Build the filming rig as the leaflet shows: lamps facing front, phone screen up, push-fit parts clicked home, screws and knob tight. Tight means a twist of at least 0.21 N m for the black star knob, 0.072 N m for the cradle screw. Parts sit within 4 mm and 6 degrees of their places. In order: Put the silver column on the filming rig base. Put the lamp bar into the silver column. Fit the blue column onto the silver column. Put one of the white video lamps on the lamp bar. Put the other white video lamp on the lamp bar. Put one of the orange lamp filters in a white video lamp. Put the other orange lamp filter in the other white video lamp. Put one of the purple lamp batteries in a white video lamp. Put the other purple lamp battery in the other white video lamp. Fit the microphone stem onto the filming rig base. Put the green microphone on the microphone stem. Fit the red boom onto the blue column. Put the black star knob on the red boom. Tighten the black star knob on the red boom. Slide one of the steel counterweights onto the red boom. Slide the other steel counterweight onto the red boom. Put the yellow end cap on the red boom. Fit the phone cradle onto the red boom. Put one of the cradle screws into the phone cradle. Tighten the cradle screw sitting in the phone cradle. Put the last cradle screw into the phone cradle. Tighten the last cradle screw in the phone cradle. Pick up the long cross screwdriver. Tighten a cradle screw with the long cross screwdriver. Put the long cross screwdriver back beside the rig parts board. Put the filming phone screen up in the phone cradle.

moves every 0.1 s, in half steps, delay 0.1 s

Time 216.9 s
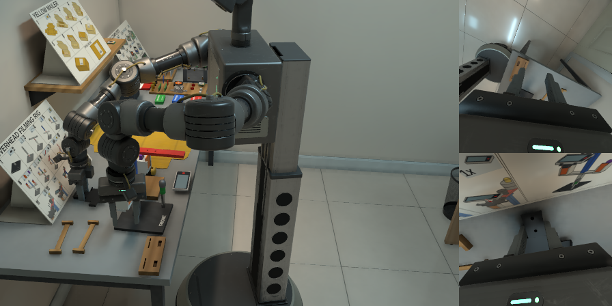C530 R378749592500600499506501600035e416649632 L442688481500600500402500480042e495603457

R500500500500500500490
R500500500500500500490
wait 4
R501490502
R501476502
R505454509
R513434515502502499500
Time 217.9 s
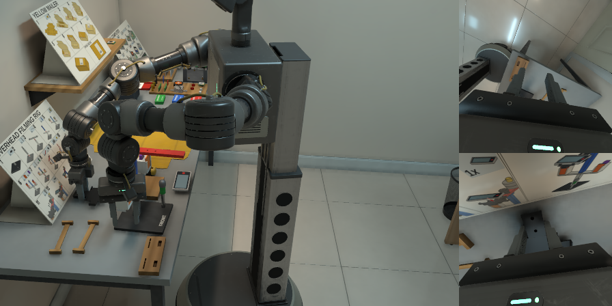C530 R378746592500600500506500600035e414646635 L442688481500600500402500480042e495603457

R522408526
R530390532500504500500
R534376539500504500500
R537370542500504497500
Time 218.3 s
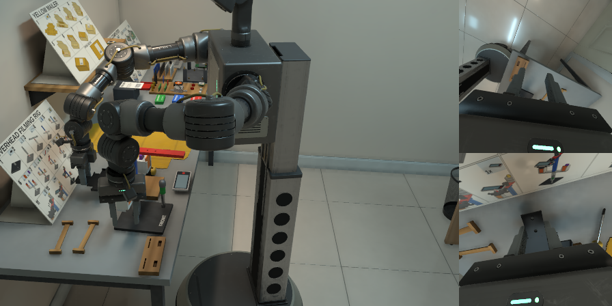C530 R383728597499600500508500600035e408630649 L442688481500600500402500480042e495603457

R537368542500504497500e494390566
R538368541500504497500e503386558
R540368542502504499500e515376553
R540368542500504497500e522384553
